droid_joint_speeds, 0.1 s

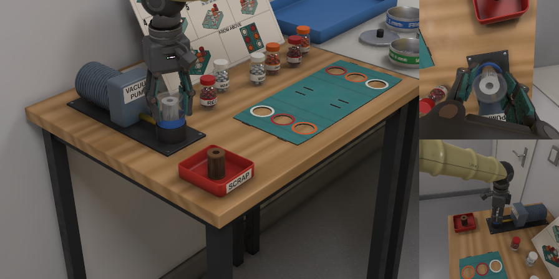R joints 118 -4 29 59 -27 -64 52, 937 49 76, 1 0 -100, 37 93 0, 52. Torso joints 583. Camera -10 778 697, 65 -57 -51, -67 -74 -3

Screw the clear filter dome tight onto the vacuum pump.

[0.12, -0.24, -0.45, 0.02, 0.56, 0.13, 1.90, 0.62, 0.003]
